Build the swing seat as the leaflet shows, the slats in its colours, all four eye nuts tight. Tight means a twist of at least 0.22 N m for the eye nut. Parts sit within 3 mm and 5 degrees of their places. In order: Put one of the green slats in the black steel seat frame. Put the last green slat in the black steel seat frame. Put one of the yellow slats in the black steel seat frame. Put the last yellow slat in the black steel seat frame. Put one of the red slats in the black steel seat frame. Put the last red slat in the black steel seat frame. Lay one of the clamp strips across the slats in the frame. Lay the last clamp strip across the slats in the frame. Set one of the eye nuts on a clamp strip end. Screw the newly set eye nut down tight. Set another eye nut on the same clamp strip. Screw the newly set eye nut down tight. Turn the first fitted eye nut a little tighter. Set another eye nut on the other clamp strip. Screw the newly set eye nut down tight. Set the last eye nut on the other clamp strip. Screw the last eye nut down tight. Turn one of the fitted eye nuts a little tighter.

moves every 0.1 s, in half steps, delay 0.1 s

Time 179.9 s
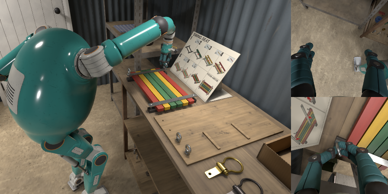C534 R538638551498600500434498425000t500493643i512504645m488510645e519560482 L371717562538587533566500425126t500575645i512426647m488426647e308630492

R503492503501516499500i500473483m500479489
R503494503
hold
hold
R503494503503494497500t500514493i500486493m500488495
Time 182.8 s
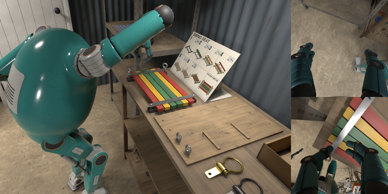C534 R497625534499600501594501466031t500475645i512524647m488524647e522546465 L371717562538587533566500425126t500575645i512426647m488426647e308630492

R441502477500426500500e499500501
R442504478500428500500e498500506
R448508480500432500500e496502510
R462524485500448500500e501510511
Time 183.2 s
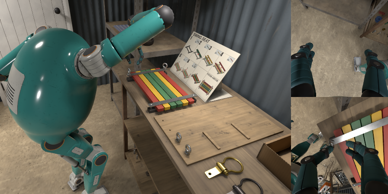C534 R484626529499600501598501520031t500475645i512524647m488524647e522546466 L371717562538587533566500425126t500575645i512426647m488426647e308630492

R477542490500466500500
R488548495500480500500
R496546499500488500500
R500530500
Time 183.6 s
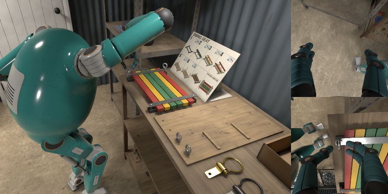C534 R480634527499600501590501543031t500475645i512524647m488524647e523551470 L371717562538587533566500425126t500575645i512426647m488426647e308630492

hold
hold
R500500500500500500500
hold
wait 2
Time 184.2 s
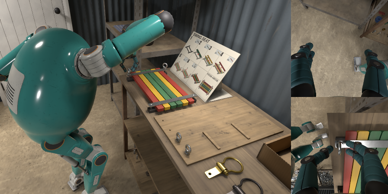C534 R480637527499600501590501544031t500475645i512524647m488524647e523552470 L371717562538587533566500425126t500575645i512426647m488426647e308630492

R499500501497502500500t500504500i500495500m500494500
R499502504497504500500
R500502503497504500500t500504500i500495500m500494500
R500502500499506499500t500504501i500494500m500494500
R500500500500508500500t500504501i500495500m500494500
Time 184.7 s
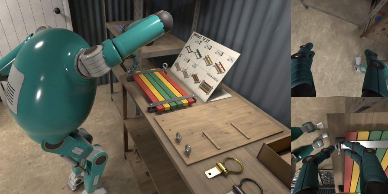C534 R480637528499600499591501542022t500480645i512519647m488518647e522552471 L371717562538587533566500425126t500575645i512426647m488426647e308630492

R500500500500508500500t500505500i500494500m500494500
R500500500500510500500t500506500i500494500m500494500
R500500500500512500500t500506500i500494500m500494500
R500500500500514500500t500506500i500494500m500494500
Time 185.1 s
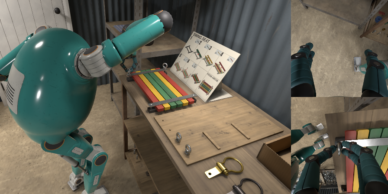C534 R480637528499600499594501535008t500486646i512512647m488511647e522552471 L371717562538587533566500425126t500575645i512426647m488426647e308630492

R500500500500518500500t500506500i500494500m500499500
R500500500500522500500t500506500i500494500m500499499
R500500500500528500500t500507496i500495497m500491496e494490500
R500500500500532500500t500518489i500486492m500480491
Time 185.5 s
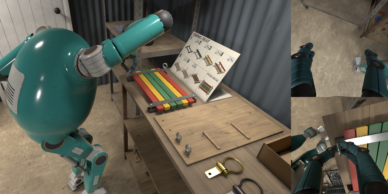C534 R480637528499600499598501521002t500490647i512508648m488511648e521551471 L371717562538587533566500425126t500575645i512426647m488426647e308630492

R500500500500536500500t500526483i500481488m500473486
R500498500500536500500t500527482i500479488m500473485
R499496501500536500500t500528481i500477487m500474486
R497496500501538501500t500529479i500476486m500475485
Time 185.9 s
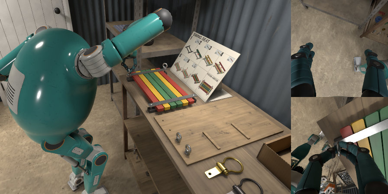C534 R481638527500600499600500495000t500493644i512506646m488506646e521550472 L371717562538587533566500425126t500575645i512426647m488426647e308630492

R497494500501538501500t500529480m500475486e494486498
R497494503500538503500i500475486
R497494503500538503500
R497494503501538501500
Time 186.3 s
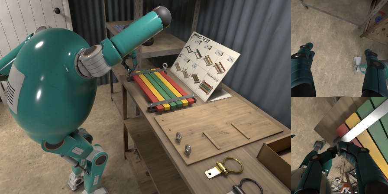C534 R481638527500600498594500467000t500494644i512506646m488506646e520548472 L371717562538587533566500424126t500575645i512426647m488426647e308630492

R497494503501538501500
R497494503501538501500
R497494503503538503500e493484496
R497494503503538503500
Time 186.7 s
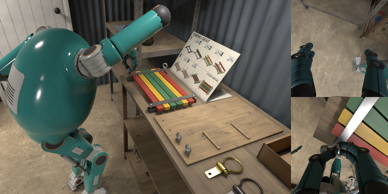C534 R481638527500600498582499443000t500494644i512506646m488506646e518546472 L371717562538587533566500425126t500575645i512426647m488426647e308630492

R497494503501538501500
R497494503501538501500
R497494503503538503500
R497494503503538503500
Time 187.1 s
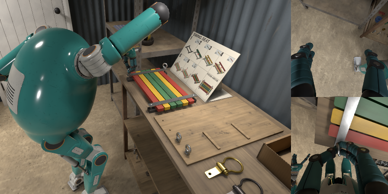C534 R481638527500600498563498423000t500494644i512506645m488506646e517544472 L371717562538587533566500425126t500575645i512426647m488426647e308630492

R497494503501538501500
R499494504501540501500
R499494504504540501500
R499494504504540501500e491484495
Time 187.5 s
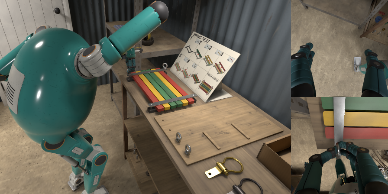C534 R481638527500600497539498408000t500493644i512505645m488507646e516543472 L371717562538587533566500425126t500575645i512426647m488426647e308630492

R499494504503538503500i500477486m500473484
R499494504503540500500
R499494504503540500500
R500494503504540501500
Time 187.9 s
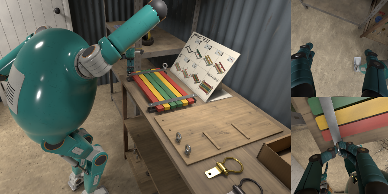C534 R481638526500600497513497401000t500493644i512505645m488508647e514540472 L371717562538587533566500425126t500575645i512426647m488426647e308630492

R500494503504540501500
R500494503503540500500i500479488m500470483
R500494503503540500500e487482499
R500494503503542500500
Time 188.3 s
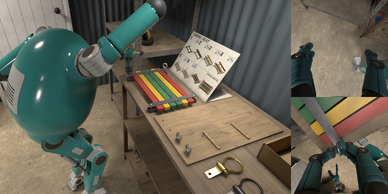C534 R481638526499600498486497401000t500493644i512504645m488509647e513538472 L371717562538587533566500425126t500575645i512426647m488426647e308630492

R499494501503540500500
R500494503503530500500m500470484
R500494503503522500500
R500494503503518500500i500481489m500466481
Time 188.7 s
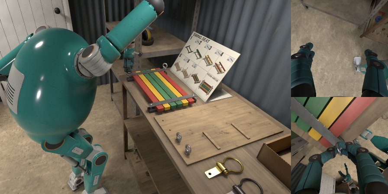C534 R481638526499600498464497407000t500493644i512503645m488512648e511537473 L371717562538587533566500425126t500575645i512426647m488426647e308630492

R501494501503516500500
R501494501503516500500m500463479
R501494501501518499500
R501494501501518499500i500483490m500462477
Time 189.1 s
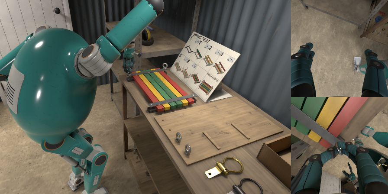C534 R481638526499600498456498410000t500493644i512503644m488514649e511536473 L371717562538587533566500425126t500575645i512426647m488426647e308630492

R503494500501518499500
R501494499501516499500e502498494
R501494499501516499500t500529480i500484491m500460475
R504494498501518501500
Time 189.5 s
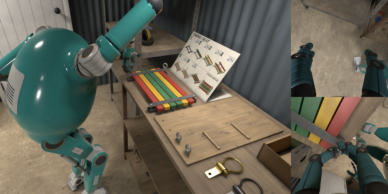C534 R481638526499600498448498415000t500493644i512502644m488515649e511536473 L371717562538587533566500425126t500575645i512426647m488426647e308630492

R504494498500516500500t500529481i500486492m500459475e507502493
hold
R504492496501506499500t500527481i500484490m500469483
hold
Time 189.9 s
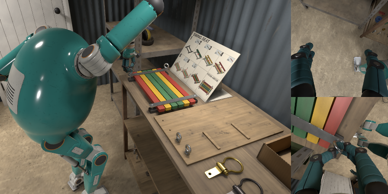C534 R481639526499600498441498419000t500496643i512499643m488510648e511537473 L371717562538587533566500425126t500575645i512426647m488426647e308630492

hold
hold
R501490499500514500500
R501490499500528500500
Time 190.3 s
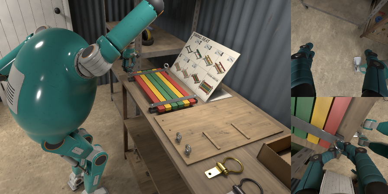C534 R481639526499600499439498421000t500496643i512498643m488510648e511537473 L371717562538587533566500425126t500575645i512426647m488426647e308630492

R501490496500534500500e500496494
R501492496499534499500e507502493
R500492497499534499500t500524483i500482489m500486491e501498496
R500492497500534500500
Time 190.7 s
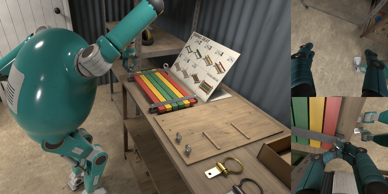C534 R481638526499600499421498439000t500500641i512499643m488494641e511537473 L371717562538587533566500425126t500575645i512426647m488426647e308630492

R498492496500534500500
R497492497499534499500i500482489m500485491e500496497
R497492497499534499500e505502497
R497490497500534500500e502498494
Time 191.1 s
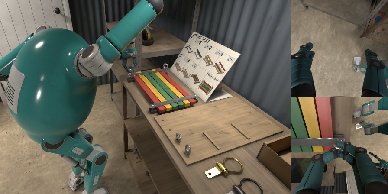C534 R481639526499600498408499461000t500501641i512499643m488495641e511537473 L371717562538587533566500425126t500575645i512426647m488426647e308630492

R499500499500494500500e499500501
hold
hold
hold
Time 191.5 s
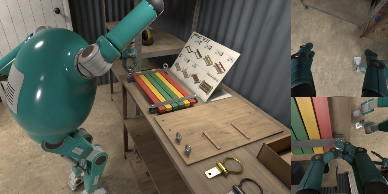C534 R481639526499600498408498460000t500501641i512499642m488494642e511537473 L371717562538587533566500425126t500575645i512426647m488426647e308630492

hold
R499494499501516499500
R496490499501528499500
R496490499503522500500
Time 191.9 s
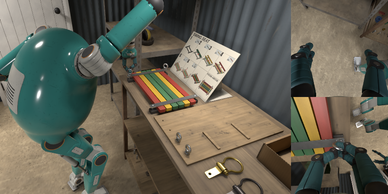C534 R481639526500600498405499469000t500501641i512498642m488494642e510536473 L371717562538587533566500425126t500575645i512426647m488426647e308630492

hold
R499500499500498500500
hold
hold
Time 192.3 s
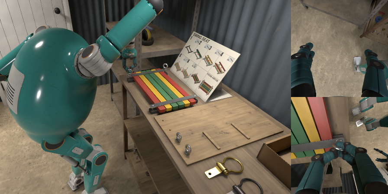C534 R481639526499600498405499468000t500501641i512498642m488494642e510536473 L371717562538587533566500425126t500575645i512426647m488426647e308630492

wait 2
Rt500516490i500488494m500490494
Rt500504498i500497499m500497499
Rt500499500i500501500m500501500
Rt500498500i500502500m500502500
Rt500497499i500504500m500503499
R500498500t500494500i500507501m500507500
Rt500480503i500521503m500520503
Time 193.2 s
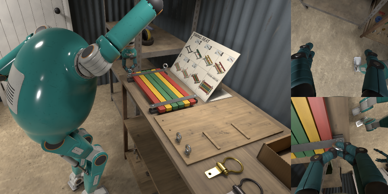C534 R481639525499600498405499468000t500499641i512499642m488497641e510536473 L371717562538587533566500425126t500575645i512426647m488426647e308630492

Rt500465503i500531504m500530505
Rt500459504i500539505m500530506
Rt500466501i500538502m500520503
Rt500493501i500516501
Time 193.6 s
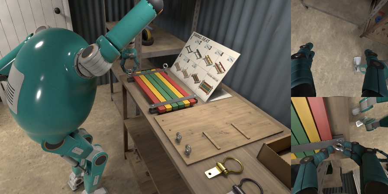C534 R481638525499600499405499470045t500464644i512530646m488523646e510536473 L371717562538587533566500425126t500575645i512426647m488426647e308630492

Rt500508501i500497501m500504501
Rt500513501i500489501m500501500
Ri500490500
hold
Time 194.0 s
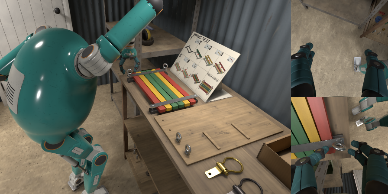C534 R481638525499600499405499470046t500467645i512533647m488529646e510536473 L371717562538587533566500425126t500575645i512426647m488426647e308630492

Ri500497500
hold
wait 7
R500498500
hold
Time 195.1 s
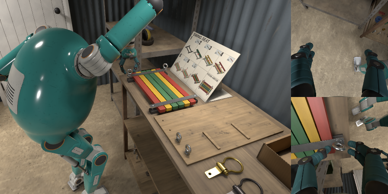C534 R481638525499600499405499470042t500470645i512529646m488529646e510536473 L371717562538587533566500425126t500575645i512426647m488426647e308630492

R500496500
R500496500
R500492500
R500484500
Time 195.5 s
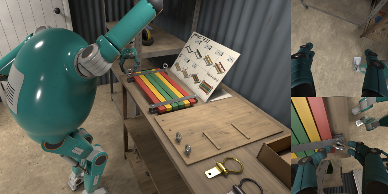C534 R481637525499600499405499470042t500470645i512529646m488529646e510535472 L371717562538587533566500425126t500575645i512426647m488426647e308630492

R500470500
R500452500e503490479
R500448500e513498477
R501468499e512504487
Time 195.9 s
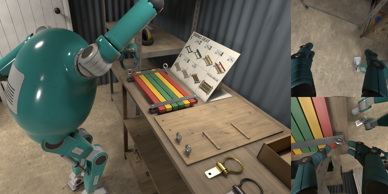C534 R481628526500600499405499470042t500470645i512529646m488529646e512534468 L371717562538587533566500425126t500575645i512426647m488426647e308630492

hold
R500502500
hold
R504500493500498500500t500504500i500495500m500496500
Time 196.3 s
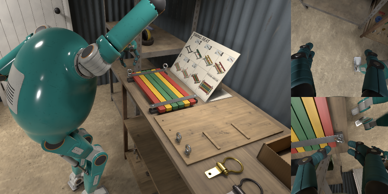C534 R481627526500600499405499470042t500470645i512529646m488529646e512534467 L371717562538587533566500425126t500575645i512426647m488426647e308630492

R522500469500492500500
R542498444499486499500t500504500i500495500m500496500
R560498420499480499500t500504500i500495500m500496500
R570498407501476499500t500504500i500497500m500496500e554530382
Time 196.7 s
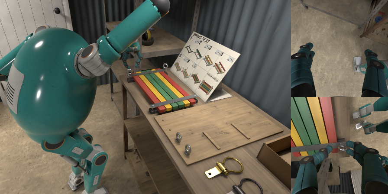C534 R489627515500600498408500460032t500474645i512523646m488524646e518535455 L371717562538587533566500425126t500575645i512426647m488426647e308630492

R575500398501474499500t500504499i500496499
R573500399499474499500t500500501i500499500m500500501
R572498401497474500500t500505499i500496499m500496499
R566500411497478500500t500499500i500501500m500500501
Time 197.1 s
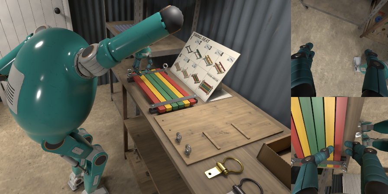C534 R505626493500600500418500443026t500478645i512520646m488522646e526544425 L371717562538587533566500424126t500575645i512426647m488426647e308630492

R552500429499484499500t500500501m500499500e500544409
R534500453499488499500t500499501i500502501
R517500478
hold
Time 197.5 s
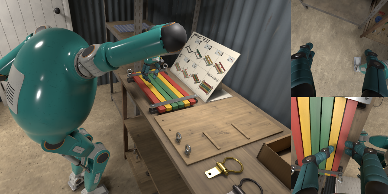C534 R513626482500600499424500435026t500478646i512521647m488521647e526551410 L371717562538587533566500424126t500575645i512426647m488426647e308630492

R499500501499500499500
hold
hold
B500497497
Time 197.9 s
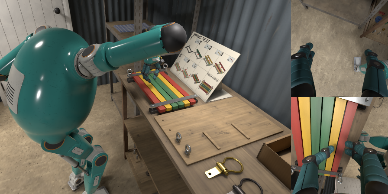C534 R513626482501600499424500435026t500478646i512521647m488521647e526550411 L371717562538587533566500425126t500575645i512426647m488426647e308630492

B500492494
B499487490
R503500497 B498482486
B498478483
